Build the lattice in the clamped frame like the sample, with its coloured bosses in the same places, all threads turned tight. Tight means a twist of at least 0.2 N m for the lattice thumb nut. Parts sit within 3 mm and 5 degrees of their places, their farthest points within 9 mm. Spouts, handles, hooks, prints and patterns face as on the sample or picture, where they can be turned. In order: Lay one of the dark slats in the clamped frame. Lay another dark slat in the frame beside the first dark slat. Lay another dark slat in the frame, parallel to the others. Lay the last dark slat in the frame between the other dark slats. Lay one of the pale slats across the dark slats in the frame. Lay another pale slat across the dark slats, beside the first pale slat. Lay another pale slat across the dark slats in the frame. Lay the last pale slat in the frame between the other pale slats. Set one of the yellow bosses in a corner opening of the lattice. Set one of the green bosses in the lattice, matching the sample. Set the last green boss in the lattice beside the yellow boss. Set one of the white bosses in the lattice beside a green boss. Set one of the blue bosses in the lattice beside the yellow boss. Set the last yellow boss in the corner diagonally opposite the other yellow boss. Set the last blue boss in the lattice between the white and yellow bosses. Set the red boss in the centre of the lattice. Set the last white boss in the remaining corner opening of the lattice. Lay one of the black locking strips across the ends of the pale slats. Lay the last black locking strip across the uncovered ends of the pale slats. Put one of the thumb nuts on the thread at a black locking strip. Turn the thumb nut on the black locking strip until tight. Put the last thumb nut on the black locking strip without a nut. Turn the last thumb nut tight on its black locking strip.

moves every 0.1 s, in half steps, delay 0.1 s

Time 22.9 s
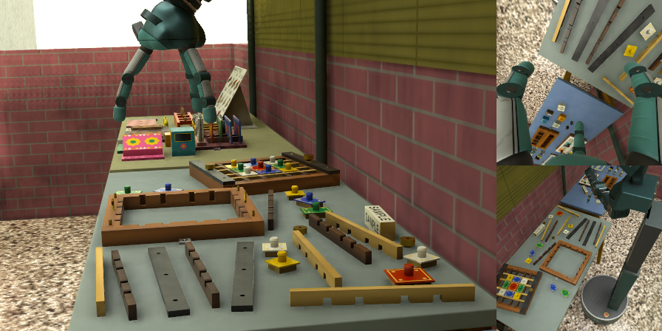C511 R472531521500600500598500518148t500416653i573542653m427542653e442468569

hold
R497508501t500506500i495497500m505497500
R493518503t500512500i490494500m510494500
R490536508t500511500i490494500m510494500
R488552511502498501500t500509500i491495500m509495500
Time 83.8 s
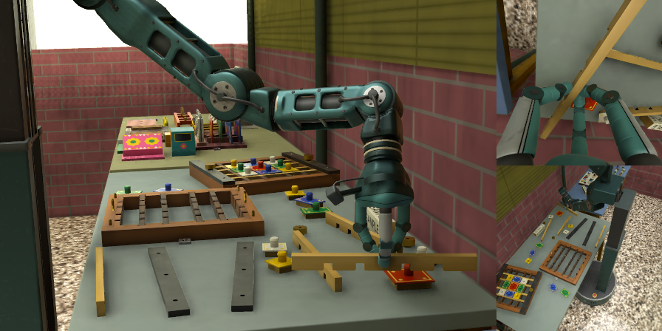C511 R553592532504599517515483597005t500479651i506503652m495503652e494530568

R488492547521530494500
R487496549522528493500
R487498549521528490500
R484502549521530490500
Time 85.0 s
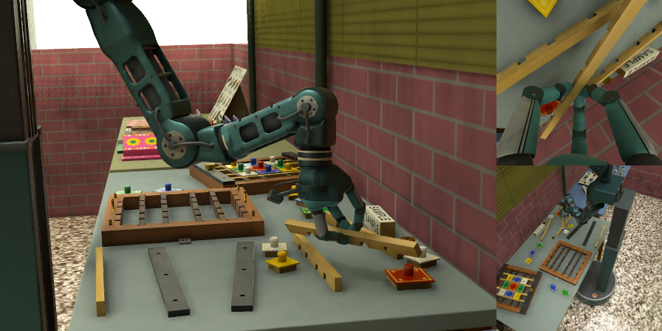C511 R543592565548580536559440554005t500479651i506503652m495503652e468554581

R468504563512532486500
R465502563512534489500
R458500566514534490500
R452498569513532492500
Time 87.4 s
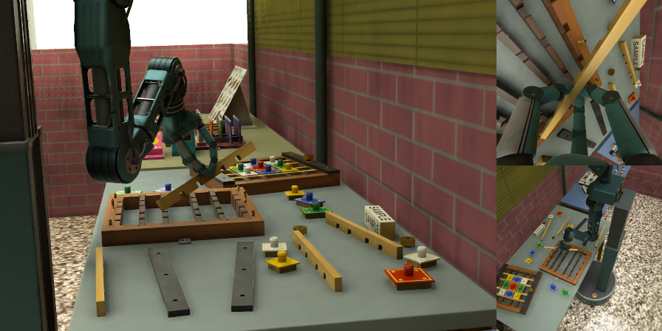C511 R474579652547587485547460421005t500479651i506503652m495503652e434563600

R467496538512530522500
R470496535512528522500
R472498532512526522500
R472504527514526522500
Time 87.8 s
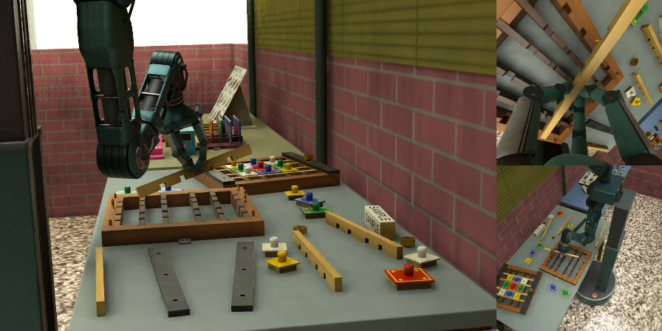C511 R467579660529594484534474410005t500479651i506503652m495503652e437562607

R472510524516526523500
R472522520516524523500
R476534515514520522500
R481546507516514520500
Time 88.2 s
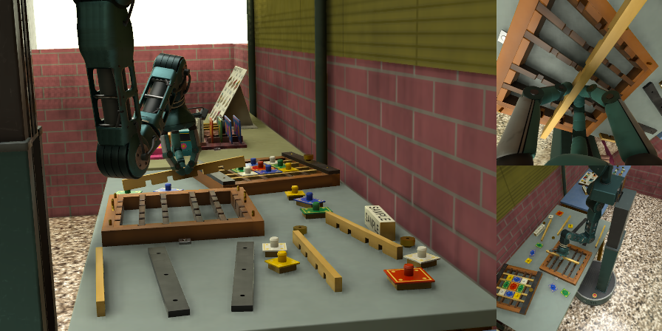C511 R460583665510599491520489403005t500479651i506503652m495503652e436562604

R488548499515510517500
R494542494511506512500
R497528493506502509500
R498514496
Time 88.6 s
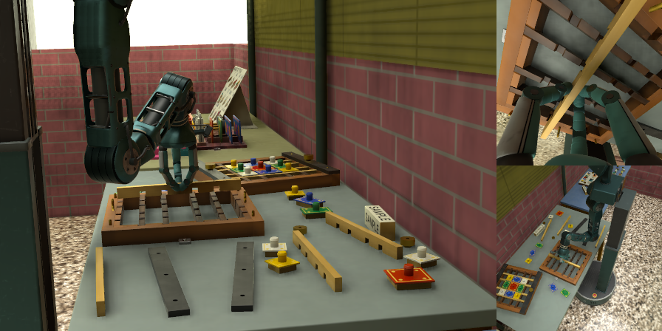C511 R458592665499600499515499401005t500479651i506503652m495503652e432563596

hold
hold
hold
hold
R498502499497500505500
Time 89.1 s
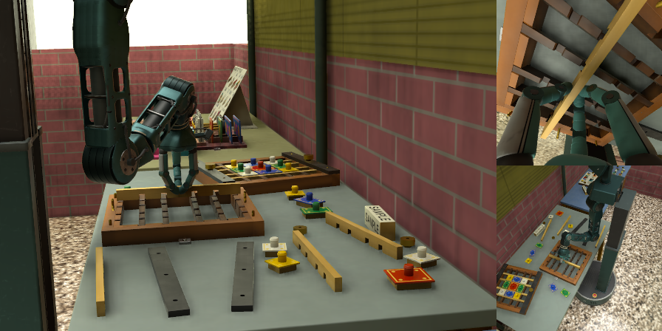C511 R458593665499600499516499401005t500479651i506503652m495503652e432563595

R496506499497500508500
R497508501
R500508500
R500506500
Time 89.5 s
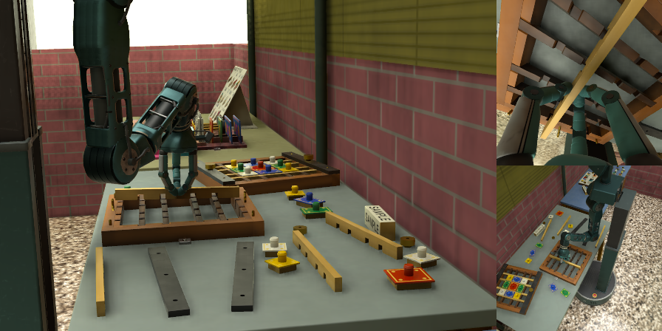C511 R457594664496600498516498401005t500479651i506503652m495503652e432563596

R500508500
R500510500
R504508501
R507506500
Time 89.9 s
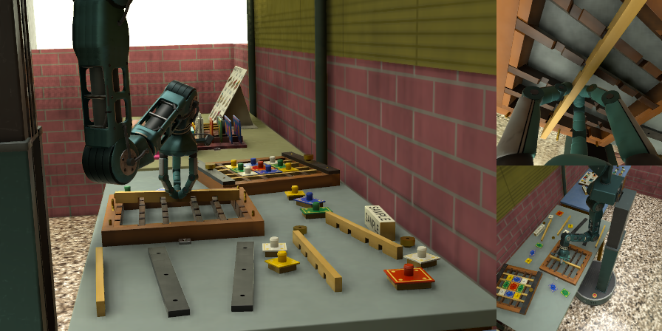C511 R457596664496600498516498401005t500479651i506503652m495503652e432563595

R506506502
R504510501499500497500
R503510499501500496500
R502510501501500496500
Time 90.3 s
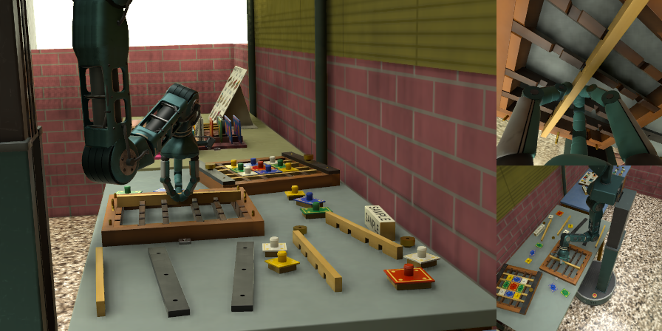C511 R458598665497600498516498401005t500479651i505503652m495503652e432563595

R502512501501502496500
R500512500501502496500
R498514499501500496500
R498514499
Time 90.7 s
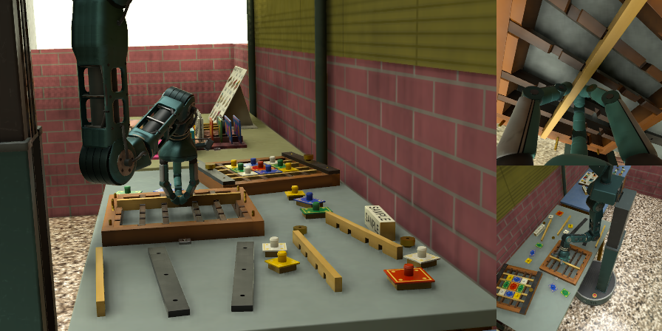C511 R458599665500600499515499401005t500479651i505503652m495503652e431562593

R498514499
R498514499
R500514500
R500514500
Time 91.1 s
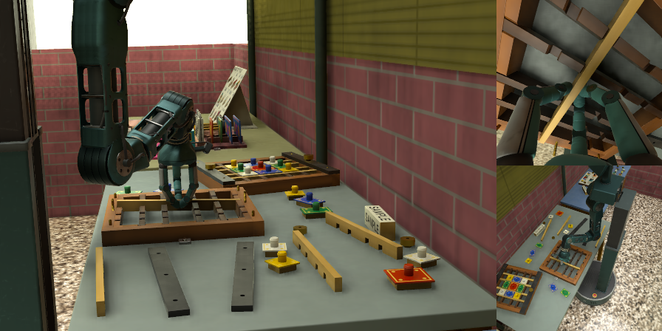C511 R458602664500600499515499401005t500479651i506503652m495503652e430562592

R500510500
R500512500
R500514500
R500516500
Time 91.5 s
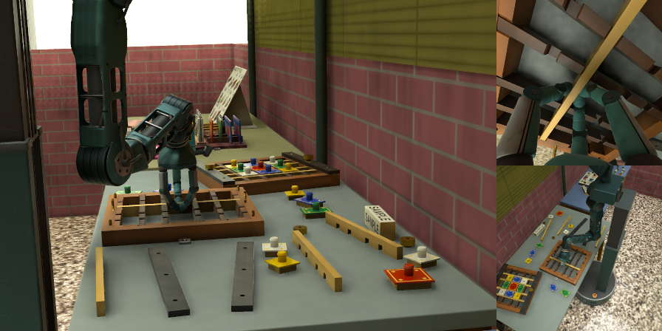C511 R458603665501600499515499401005t500480651i505503651m495503652e430562591

R500518500
R500518500
hold
R500514500
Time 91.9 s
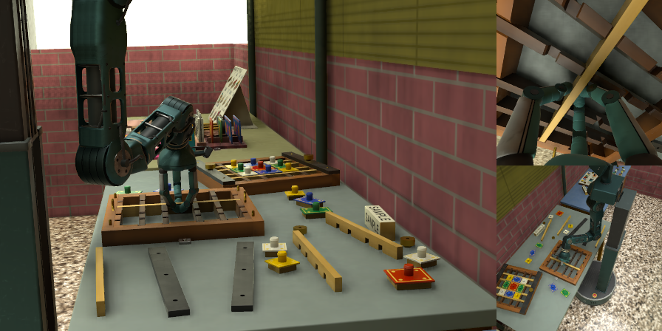C511 R458604665501600500515500401005t500480651i505503651m495503652e430562591

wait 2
R500508500
R500502500i475485479m526485478
R500500500t500510496i487492492m514492491
Rt500500499i499500500m501500500
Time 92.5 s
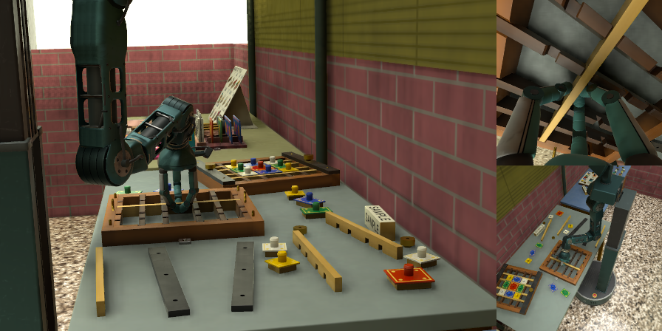C511 R458604665500600499515499401005t500479651i506503652m495503652e430562591

Rt500499500i501500500m499500500
Rt500499499i501501499m499501499
Rt500499500i501501499m499501499
Rt500498500i502501499m498501499
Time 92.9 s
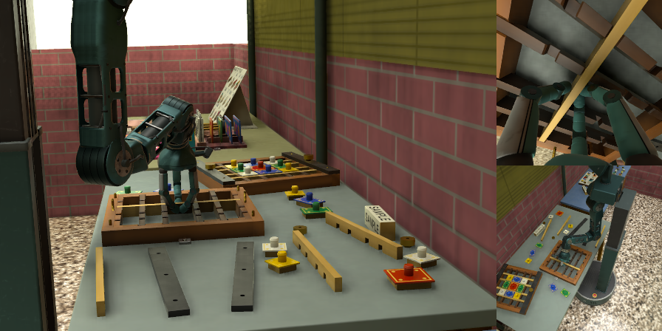C511 R458604664500600499515499401010t500476652i507504651m493504652e430562591

Rt500494500i511506500m489506500
Rt500492501i515509501m484509500
Rt500496501i518510502m481511501
Rt500500501i520512504m479512504
R500496500t500503500i520512504m479512504
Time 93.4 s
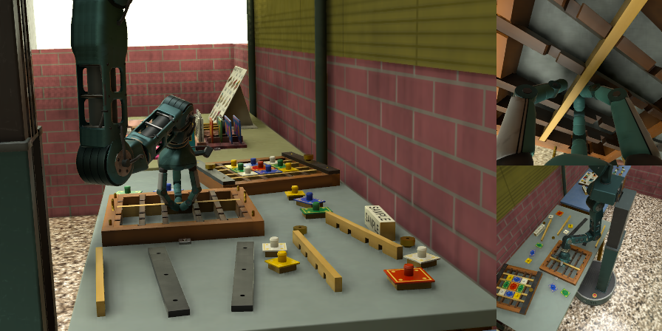C511 R458603665501600499515499401023t500470652i513507649m487507648e430562592

R500484500t500504500i518510505m481511505
R503472495500502500500t500505500i516509505m483510505
R510462485500506500500t500502500i513507503m487507503
R521462468500514500500t500503499i499500500m501499500
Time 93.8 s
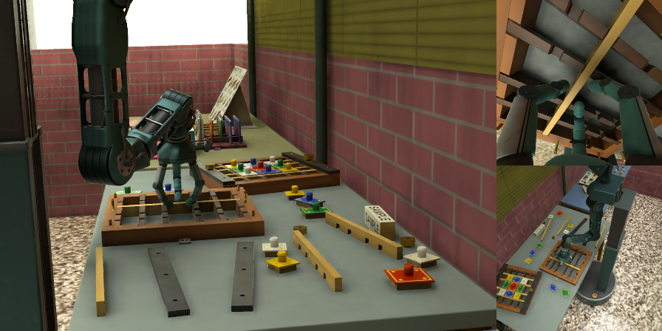C511 R458598664501600499514499401044t500475653i528516653m471517653e431563593

R535476451500524500500t500506497i486492496m514492496
R548488436500530500500t500511495i478487492m522487492
R555496428498534499500t500497501i499499501m501500501
R555500424497536501500t500495502i503502502m497502502
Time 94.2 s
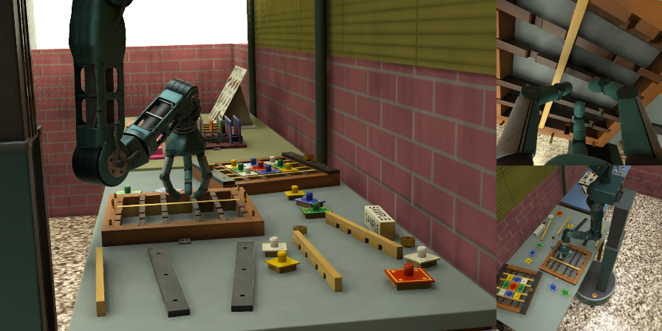C511 R467594653500600499495499400020t500482649i515509649m484509648e426562589

R556502422498536499500t500491503i508505504m493504504
R559504422498536499500t500496501
R558504421498538499500
R558502423498538499500
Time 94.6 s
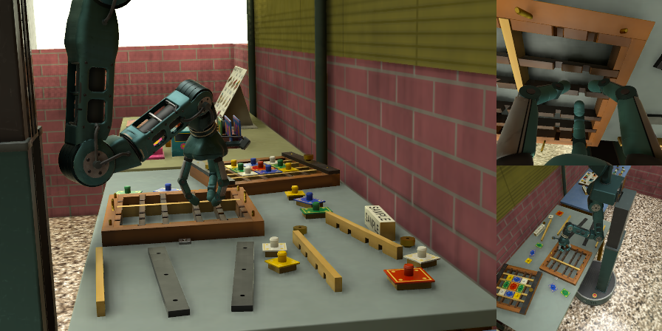C511 R479594636499600499468499405036t500474652i523513652m477513652e420561591

R558502423498538499500
R559504422498538499500
R559504422498536499500
R559502422498536499500
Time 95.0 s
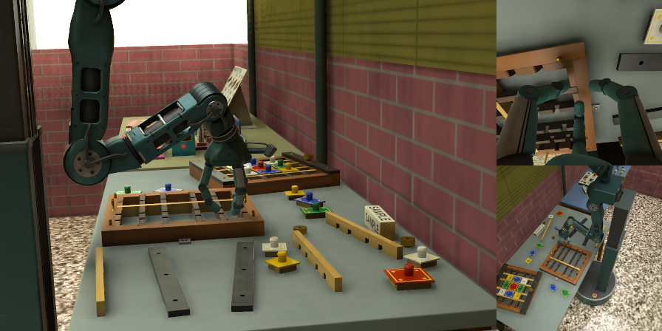C511 R492595619499600499442499418036t500473652i523513653m477513652e423562596

R559502422498536499500
R559502422498536499500
R559502422498536499500
R558502423497536501500
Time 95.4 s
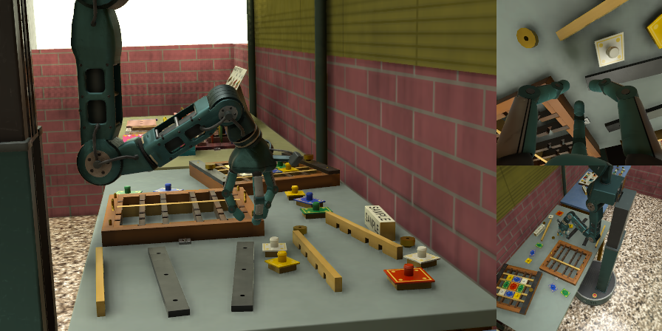C511 R504595602499600500422499437036t500473652i523513653m477513652e432563597

R558502423497538501500
R558502423498538499500
R556502422501536498500
R553502427500532500500
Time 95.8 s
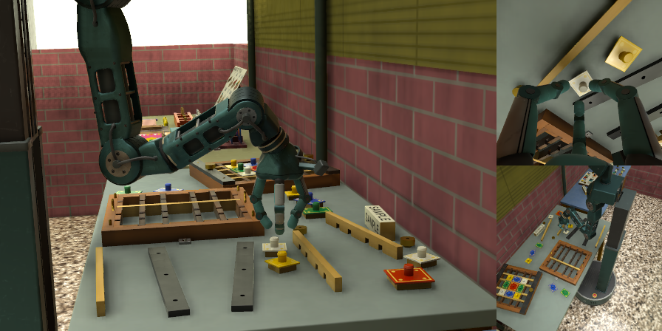C511 R517596585498600500408498462036t500473652i523513653m477513652e444562594

R547504437498530499500
R534506453498524499500
R521508468498514499500
R513506484498506499500
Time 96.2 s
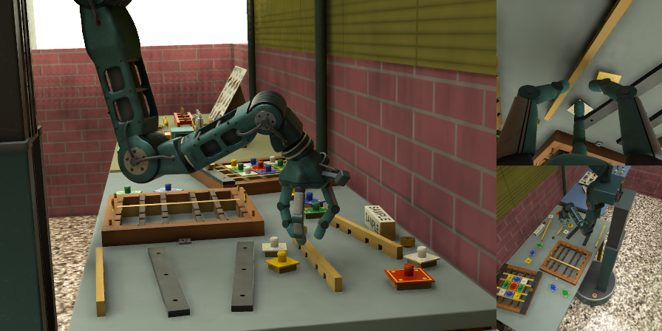C511 R526597572498600501402498481036t500473652i523513653m477513652e452560590

R503504495
hold
R500500500
Ri499500500
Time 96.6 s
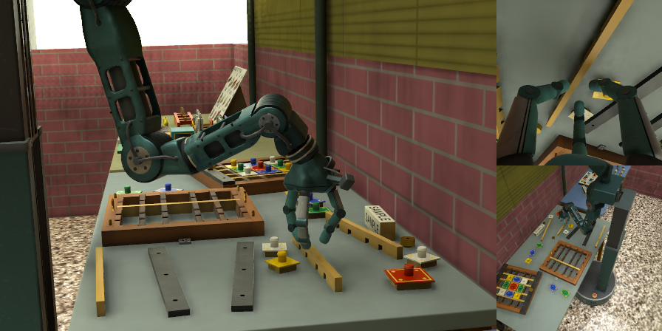C511 R527598571498600500402498483036t500473652i523513653m477513652e452560590

R500508500t500501499i497498499m502499499
R501520503499502497500t500505498i493496497m507496497
R501524503t500504500i497498500m503498500
R499522502499500497500t500505498i493496497m507496497
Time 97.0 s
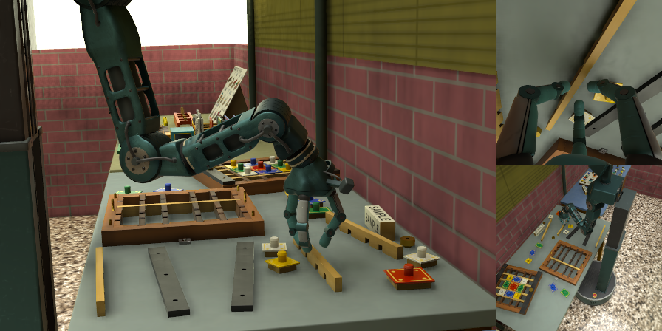C511 R528601571499600500401499483027t500477651i518511651m481511651e451561591

R500518500t500499502i501501502m498501502
R500514500t500502501i498499501m501499501
R500508500t500506502m500500502
R500506500t500504501i497498501m503499501
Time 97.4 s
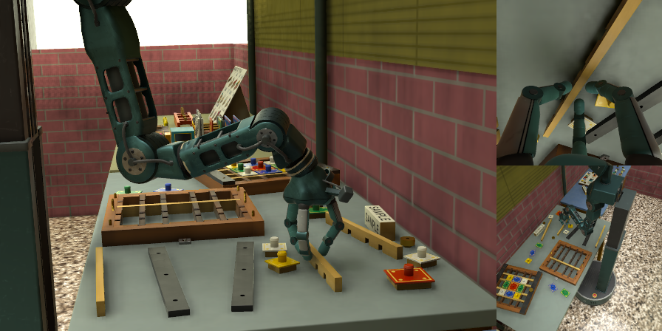C511 R528604571500600500401500483024t500480652i517510652m482510652e450561591

R500504500t500505500i496498500m503498500
R500504500t500500499i501500500m504498500
Rt500500499m504498500
Rm504498500
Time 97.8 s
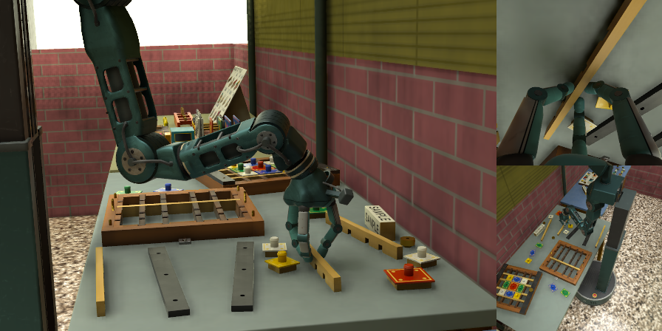C511 R528605571500600500401500483020t500481653i516509652m485509653e450561591

Rm505497500
Rm505497500
Rm505497500
Rt500504498i496498498m505497497
